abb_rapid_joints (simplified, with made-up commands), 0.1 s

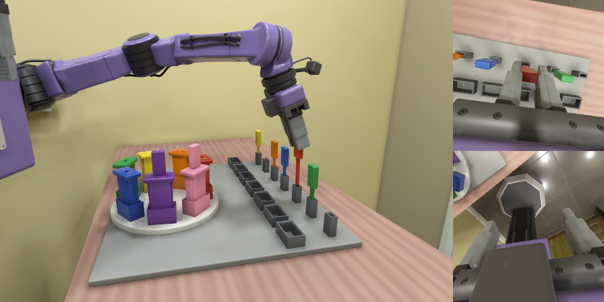R joints 152 44 70 116 100 117 -153, 335 -130 1177, 0 0 -100, 0 -100 0, 94. L joints 109 24 68 56 -58 -89 -103, 714 235 1025, 34 12 -93, 35 -94 0, 23. Torso joints 720. Base. Camera 646 -385 1174, -14 95 -27, 99 14 -1
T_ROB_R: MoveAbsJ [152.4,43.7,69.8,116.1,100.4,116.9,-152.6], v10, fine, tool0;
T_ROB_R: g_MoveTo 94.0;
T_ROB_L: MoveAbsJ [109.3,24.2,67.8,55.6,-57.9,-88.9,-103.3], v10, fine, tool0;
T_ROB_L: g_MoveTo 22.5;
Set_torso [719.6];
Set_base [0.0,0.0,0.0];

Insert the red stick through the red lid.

T_ROB_R: MoveAbsJ [152.4,43.6,69.9,116.2,100.5,116.9,-152.5], v10, fine, tool0;
T_ROB_L: MoveAbsJ [115.1,27.4,68.8,62.7,-54.7,-96.1,-96.2], v300, fine, tool0;
T_ROB_L: g_MoveTo 11.5;
Set_base [0.1,0.0,0.0];
